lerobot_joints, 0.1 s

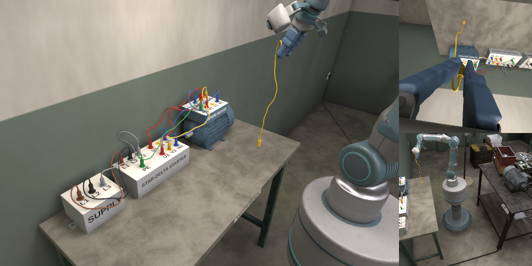R joints 9 -15 106 9 67 -18, 434 -28 489, 39 8 -92, -12 99 4, 11. Torso joints 179. Base. Camera -196 765 731, 70 -50 -52, -56 -83 4
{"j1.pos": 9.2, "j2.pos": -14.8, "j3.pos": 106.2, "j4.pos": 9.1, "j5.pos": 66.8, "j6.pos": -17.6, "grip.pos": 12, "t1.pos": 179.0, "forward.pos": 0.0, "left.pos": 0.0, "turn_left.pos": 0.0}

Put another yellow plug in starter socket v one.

{"j1.pos": -4.4, "j2.pos": -17.1, "j3.pos": 108.2, "j4.pos": 4.5, "j5.pos": 65.7, "j6.pos": -3.3, "grip.pos": 0, "t1.pos": 179.0, "forward.pos": -0.2, "left.pos": 0.0, "turn_left.pos": 0.0}
